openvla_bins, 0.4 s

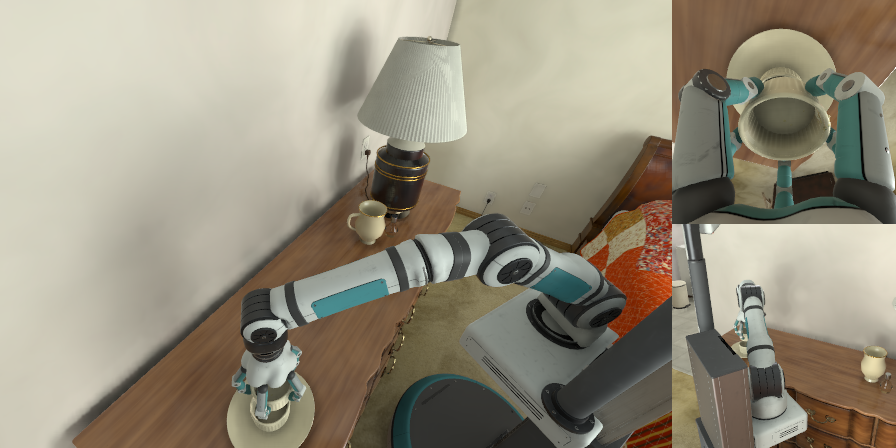R -137 346 650, -7 78 62, 49 57 -66, 80, tips 0 -47 146, 46 -14 146, 28 39 146, -28 39 146, -46 -13 146. Camera 803, 7 -79 -62

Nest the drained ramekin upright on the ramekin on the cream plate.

124 144 131 128 127 127 104 128 128 128 128 128 128 128 128 128 128 128 128 128 128 128
